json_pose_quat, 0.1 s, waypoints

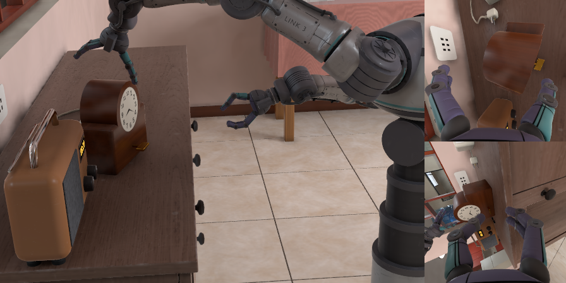R 391 120 56, 62 70 -35, -33 -17 -93, 26, tips 0 -19 96, 8 18 97, -8 19 97. L 505 355 198, 51 3 -86, -75 -48 -46, 83, tips 0 64 87, 8 -59 90, -8 -59 90. Camera -497 1123 539, 63 -68 -38, -74 -67 -4
{"right": {"position": [0.391, 0.120, 0.056], "rotation": [0.547, -0.746, 0.342, -0.167], "gripper": 0.026, "thumb": [0.000, -0.019, 0.096], "index": [0.008, 0.018, 0.097], "middle": [-0.008, 0.019, 0.097]}, "left": {"position": [0.505, 0.355, 0.198], "rotation": [0.146, -0.831, 0.489, -0.220], "gripper": 0.083, "thumb": [0.000, 0.064, 0.087], "index": [0.008, -0.059, 0.090], "middle": [-0.008, -0.059, 0.090]}}

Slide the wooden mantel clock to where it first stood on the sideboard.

{"right": {"position": [0.391, 0.119, 0.056], "rotation": [0.546, -0.746, 0.342, -0.166], "gripper": 0.027, "index": [0.008, 0.019, 0.097], "middle": [-0.008, 0.020, 0.097]}, "left": {"position": [0.502, 0.354, 0.211], "rotation": [0.147, -0.830, 0.490, -0.221], "index": [0.008, -0.062, 0.088], "middle": [-0.008, -0.062, 0.088]}}
